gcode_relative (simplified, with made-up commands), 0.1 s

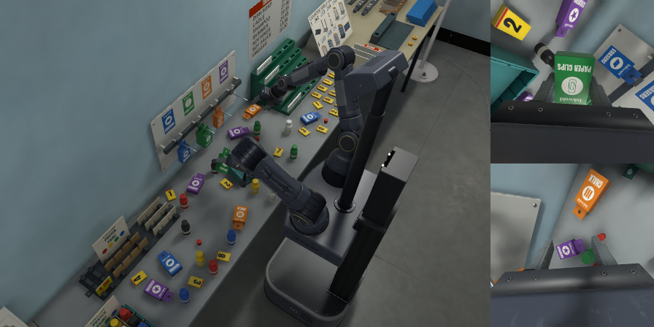R 578 -284 149, 58 12 -81, -66 -51 -55, 64. L 501 128 160, 85 0 -53, 45 53 72, 53. Base. Camera -203 1014 1533, 35 -53 -77, -83 -56 0

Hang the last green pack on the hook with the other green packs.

T1 G91 G1 X5.8 Y-8.0 Z-3.1 A1.5 B2.7 C-2.0 S63.8
T2 G91 G1 X2.7 Y-6.2 Z1.7 A-3.3 B-1.9 C1.4 S49.8
